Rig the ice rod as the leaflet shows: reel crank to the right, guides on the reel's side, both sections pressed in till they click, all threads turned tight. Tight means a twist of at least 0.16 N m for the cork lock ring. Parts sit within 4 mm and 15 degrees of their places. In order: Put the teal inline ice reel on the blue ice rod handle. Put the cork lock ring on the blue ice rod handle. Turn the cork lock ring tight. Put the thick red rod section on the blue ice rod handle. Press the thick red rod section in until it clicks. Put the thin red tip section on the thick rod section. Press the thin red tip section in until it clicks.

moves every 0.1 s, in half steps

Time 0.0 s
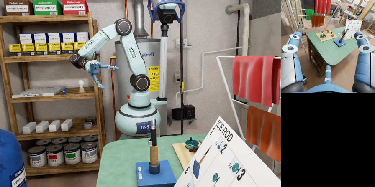C511 R453523537576529442436525428142t500418647i571541647m429541647e475457588

hold
R500494500
R501482499e499482501
R501474499e494470503
R500480497e493470501
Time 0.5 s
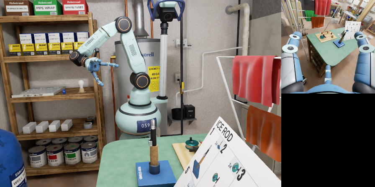C511 R453519537576528442436525428142t500418647i571541647m429541647e475454589

hold
hold
hold
hold
hold
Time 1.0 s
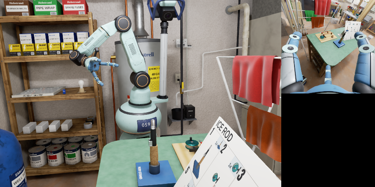C511 R453519537576528442436525428142t500418647i571541647m429541647e474452589

R525514483500492508500t500507500i494497500m506497500
R548532469498482518500t500512500i490494500m510494500
R570544455498476527500t500511500i490494500m510494500
R583552445497472532500t500509499i491495499m509495499
R591556443499468537500t500506500i491495500m509495500
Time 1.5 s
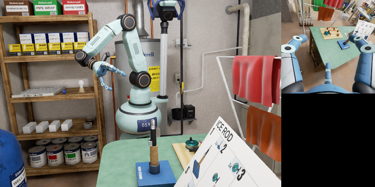C511 R470530526579545457448511415117t500433647i557533647m443533647e481451585

R590558444499468537500t500505500i490495500m510495500
R587556444497470535500t500505500i490494500m510494500
R589558443496470537500t500507500i490494500m510494500
R590556444496470537500t500508500i491495500m509495500
R590556444497470535500t500508500i496498500m504498500
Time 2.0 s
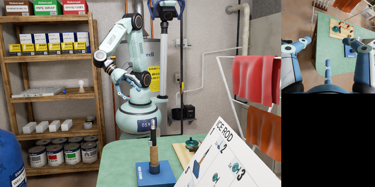C511 R494547511569570479475495403088t500443647i543525647m457525647e491451581

R591558443497468535500t500508500i497498500m503498500
R590558444496470534500t500509500
R591558443494470535500t500504499i489493498m511493498
R591556443496470537500t500503500i499499500m501499500
R593558441496470537500
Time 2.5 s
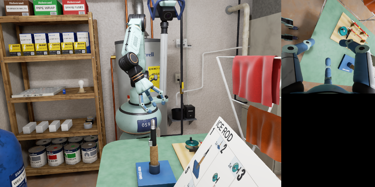C511 R519564496546589494508489401073t500452646i538521646m462521646e498455569

R593558441496470534500
R593560444496468534500
R594560443494468535500
R594560443494470535500
R591558446496470534500
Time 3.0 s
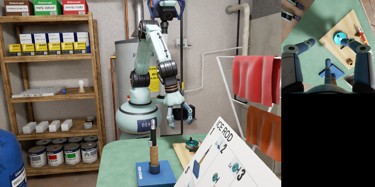C511 R543580481515599501540495409077t500453647i540523647m460523647e513467550

R577550453496474528500
R558540465498482521500
R535524479498490513500
R517512489497494506500
R506504495497496503500
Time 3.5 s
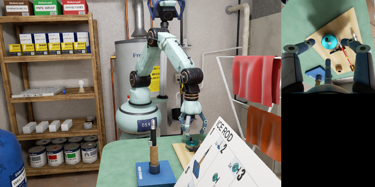C511 R554587474500600500552500415077t500453647i540523647m460523647e526479541

R501502499
hold
hold
hold
R500514500
R500530503500498500500
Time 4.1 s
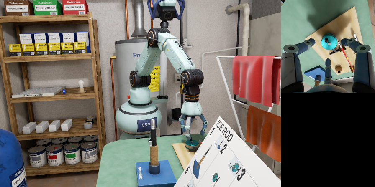C511 R554589474500600500553500415077t500453647i540523647m460523647e526479540

R500542503500496500500
R500544500500496500500
R500538500
R500532500
R499526501
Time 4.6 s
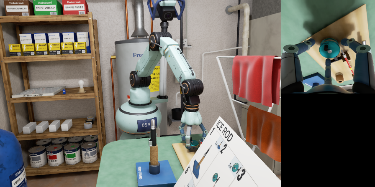C511 R554600474500600500555500416077t500453647i540523647m460523647e528484536

R499520501
R500510500
hold
hold
Rt500505500i496498500m504498500
hold
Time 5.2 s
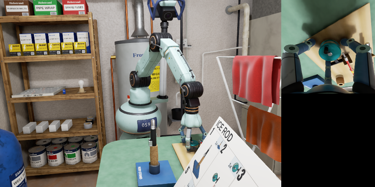C511 R554602474500600500555500416073t500455647i539522647m461522647e528486535

Rt500505500i495498500m505498500
Rt500505500i495497500m505497500
Rt500505500i495497500m505497500
Rt500505500i495497500m505497500
Rt500505500i499499500m501500500
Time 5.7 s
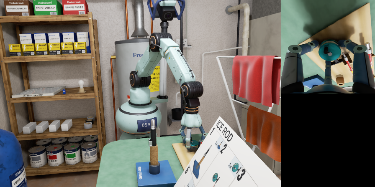C511 R554602474500600500555500416061t500462647i534519647m466519647e528486535

Rt500505500
Rt500506500
Rt500505500
Rt500505500
Rt500503499i495498499m505497499
Rt500508497i487493496m513492496
Rt500514494i480489493m520488493
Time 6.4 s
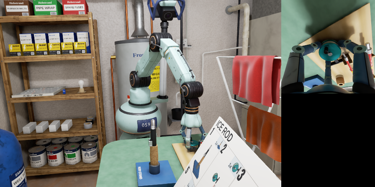C511 R554602474500600500555500416054t500470646i533519647m467519647e528486535

Rt500515494i479488492m521488492
Rm521489493
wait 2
R497498500
R492492500
R486480499
